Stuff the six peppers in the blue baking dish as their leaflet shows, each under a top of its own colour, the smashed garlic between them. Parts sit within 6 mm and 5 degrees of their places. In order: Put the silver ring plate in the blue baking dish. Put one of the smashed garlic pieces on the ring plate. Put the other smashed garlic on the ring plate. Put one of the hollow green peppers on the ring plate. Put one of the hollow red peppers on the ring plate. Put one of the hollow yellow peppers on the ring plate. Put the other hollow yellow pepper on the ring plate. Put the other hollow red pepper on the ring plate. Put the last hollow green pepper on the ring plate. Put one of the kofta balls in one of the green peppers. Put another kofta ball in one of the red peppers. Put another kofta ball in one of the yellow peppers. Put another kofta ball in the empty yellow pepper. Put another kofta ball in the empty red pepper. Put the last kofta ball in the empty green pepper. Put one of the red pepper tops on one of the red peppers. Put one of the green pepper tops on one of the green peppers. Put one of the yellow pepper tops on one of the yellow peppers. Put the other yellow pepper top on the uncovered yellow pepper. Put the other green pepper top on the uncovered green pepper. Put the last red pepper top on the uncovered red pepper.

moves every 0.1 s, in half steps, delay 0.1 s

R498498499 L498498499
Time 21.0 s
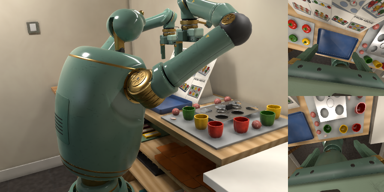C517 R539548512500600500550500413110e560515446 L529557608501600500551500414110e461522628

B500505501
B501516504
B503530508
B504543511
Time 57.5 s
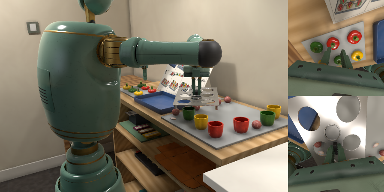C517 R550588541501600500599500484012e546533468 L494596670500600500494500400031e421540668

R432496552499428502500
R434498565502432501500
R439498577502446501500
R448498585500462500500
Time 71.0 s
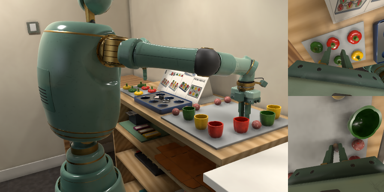C517 R594610508500600500548500412017e543539460 L494596670500600500494500400031e421540668

R431470568500468500500
R428478572500440500500
R433482569502426501500e510494522
R441484560500422503500
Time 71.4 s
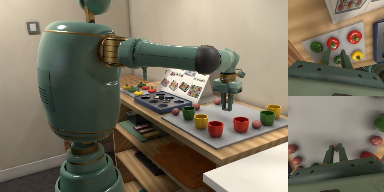C517 R579603524501600500573499432017e543537461 L494596670500600500494500400031e421540668

R446488554499422502500
R449488551500424500500
R452490546502424501500
R454492547502422501500
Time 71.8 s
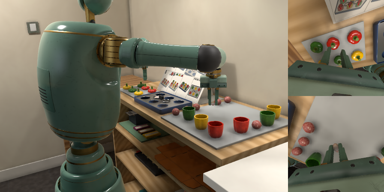C517 R568600536501600500599499485017e545537467 L494596670500600500494500400031e421540668

R457494544500424500500
R458494543500426500500
R455494543502424501500
R456496542502424501500
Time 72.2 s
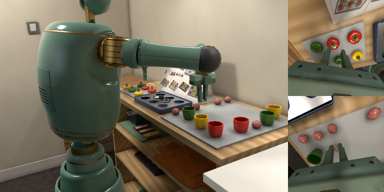C517 R558599546500600500590500543017e547539474 L494596670500600500494500400031e421540668

R457496544500424500500
R457498544500426500500
R454498545500426500500
R454498545500424500500
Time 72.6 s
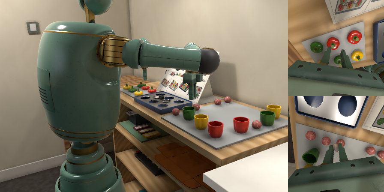C517 R548598556500600500551500586017e549542483 L494596670500600500494500400031e421540668

R451498548502424501500
R449498551502426501500
R445498555503426500500
R439498561501428498500
